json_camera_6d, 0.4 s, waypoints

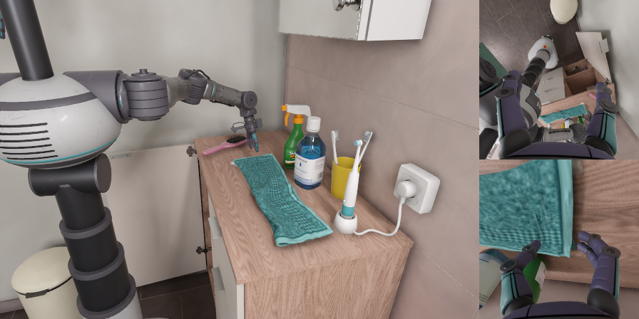R 54 -44 1052, 20 93 32, -24 -27 93, 42, tips 0 -27 96, 8 27 97, -8 26 97. L -575 -327 760, 1 90 43, 25 -42 87, 83, tips 0 50 96, 8 -49 97, -8 -49 97. Camera 1290, -1 -90 -43
{"right": {"position": [0.054, -0.044, 1.052], "rotation": [-0.950, 0.262, -0.169, -0.241, -0.275, 0.931], "gripper": 0.042, "thumb": [0.000, -0.027, 0.096], "index": [0.008, 0.027, 0.097], "middle": [-0.008, 0.026, 0.097]}, "left": {"position": [-0.575, -0.327, 0.760], "rotation": [-0.968, -0.098, 0.232, 0.251, -0.422, 0.871], "gripper": 0.083, "thumb": [0.000, 0.050, 0.096], "index": [0.008, -0.049, 0.097], "middle": [-0.008, -0.049, 0.097]}}

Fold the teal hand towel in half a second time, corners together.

{"right": {"position": [0.063, -0.009, 1.072], "rotation": [-0.950, 0.263, -0.170, -0.243, -0.275, 0.930], "gripper": 0.043, "thumb": [0.000, -0.027, 0.096], "index": [0.008, 0.027, 0.097], "middle": [-0.008, 0.027, 0.097]}, "left": {"position": [-0.575, -0.327, 0.760], "rotation": [-0.968, -0.098, 0.232, 0.251, -0.422, 0.871], "gripper": 0.083, "thumb": [0.000, 0.050, 0.096], "index": [0.008, -0.049, 0.097], "middle": [-0.008, -0.049, 0.097]}}
